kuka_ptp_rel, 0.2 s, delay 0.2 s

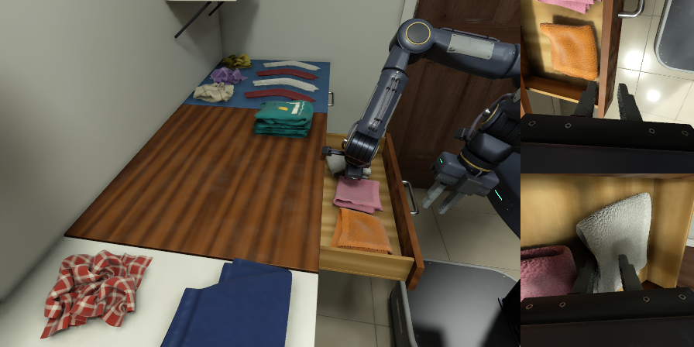R joints -1 80 23 80 -84 84 71, 497 -156 727, 1 -64 -77, 1 -77 64, 32. L joints -5 32 17 141 -96 33 20, 332 125 849, 30 1 -95, -95 -1 -30, 29. Torso joints 502. Base. Camera 598 720 1349, 18 -77 -61, -98 -21 -3

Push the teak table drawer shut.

R: PTP_REL {A1 -1.09, A2 -0.63, A3 1.14, A4 -0.12, A5 0.98, A6 1.56, A7 -0.04}
L: PTP_REL {A1 0.01, A2 0.13, A3 -0.03, A4 0.00, A5 -0.23, A6 0.03, A7 0.21}
